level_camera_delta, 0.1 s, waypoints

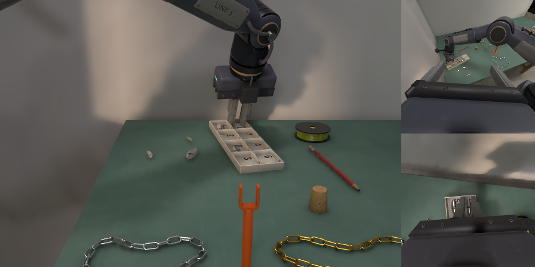R 76 302 885, -8 91 40, 98 0 20, 14. L -252 -54 797, 82 48 -30, -40 11 -91, 110. Camera 1143, 0 36 93, 100 0 0

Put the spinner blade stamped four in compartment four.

R500504500501500500501 L500500500
